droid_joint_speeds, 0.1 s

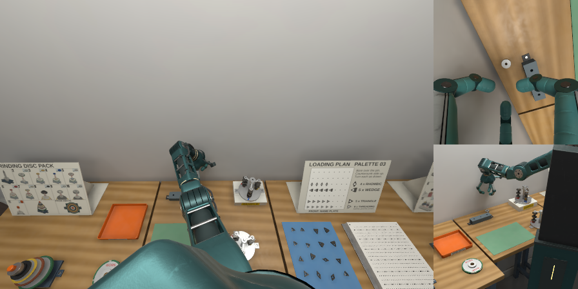R joints -71 47 44 -39 -80 -104, 322 502 997, 0 0 -100, -100 4 0, 37, tips 0 -27 136, 23 13 137, -23 13 136. Torso joints 833. Base. Head 50 46. Camera 82 61 1729, 45 53 -72, 76 -65 0

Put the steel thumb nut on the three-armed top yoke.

[0.00, -0.03, 0.12, 0.01, -0.08, -0.06, 0.75, 0.000, 0.000, 0.000, 0.000, 0.000, 0.000, 0.000, 0.000, 0.000, -0.069, 0.000, 0.000, 0.00, 0.00, 0.00]
